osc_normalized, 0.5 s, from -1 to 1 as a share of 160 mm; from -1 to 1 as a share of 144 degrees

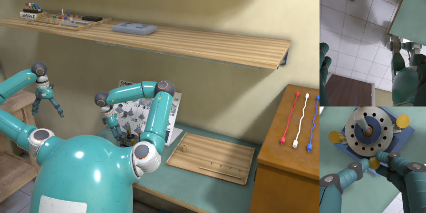R 361 -21 982, 17 -27 -95, -92 -38 -6, 7, tips 0 -13 146, 12 12 147, -12 11 146. L 320 341 1095, 0 0 -100, 0 -100 0, 126, tips 0 75 145, 12 -74 147, -12 -74 147. Camera -834 -500 1815, 86 20 -46, 22 -98 0

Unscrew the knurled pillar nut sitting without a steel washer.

[-0.013, 0.006, -0.004, -0.071, 0.119, 0.414, 1.00, 0.000, 0.000, 0.000, 0.000, -0.010, 0.000, 0.000, -0.007, -0.001, 0.000, 0.000, 0.000, 0.000, 0.000, 0.000, -1.00, 0.000, 0.000, 0.000, 0.000, 0.000, 0.000, 0.000, 0.000, 0.000]
